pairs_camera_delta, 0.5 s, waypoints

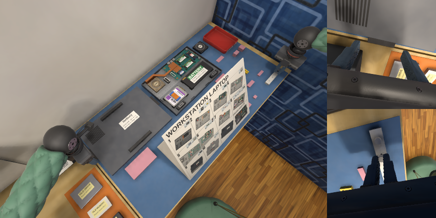R 577 -193 909, 2 43 90, 71 63 -32, 9. L -301 180 727, 2 42 91, 71 63 -31, 80. Base. Camera 793, -2 -42 -90

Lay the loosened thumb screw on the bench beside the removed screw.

R: position x=+1 y=+3 z=+5 rotation rx=+0.1 ry=-0.1 rz=+0.1 grip=-9 | L: position x=+0 y=+1 z=-1 rotation rx=+0.1 ry=+0.0 rz=+0.0
